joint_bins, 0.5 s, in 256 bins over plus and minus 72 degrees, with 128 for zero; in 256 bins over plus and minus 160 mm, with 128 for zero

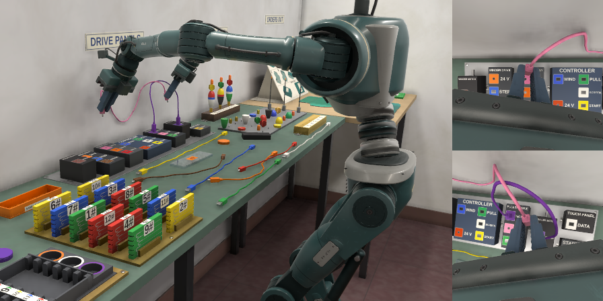R joints 79 21 -73 63 64 -68 22, 686 -110 966, 48 17 -86, 33 -95 -1, 11. L joints 95 23 -107 54 83 -56 23, 718 208 968, 51 4 -86, -20 -97 -16, 11. Torso joints 391. Base. Camera -245 1430 1282, 40 -88 -28, -90 -42 4

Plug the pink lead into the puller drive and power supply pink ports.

114 117 116 145 76 127 198 0 117 144 121 158 78 153 197 0 128 128 128 128
